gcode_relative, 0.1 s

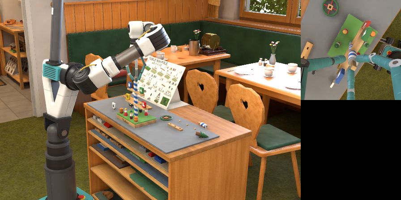R 495 -92 1025, 0 0 -100, -98 19 0, 23, tips 0 -18 199, 16 9 200, -16 9 200. Base. Camera -986 -1655 1628, 68 66 -32, 70 -72 0

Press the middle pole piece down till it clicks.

G91 G1 X0.0 Y0.0 Z0.0 A0.0 B0.0 C0.0 S14.2
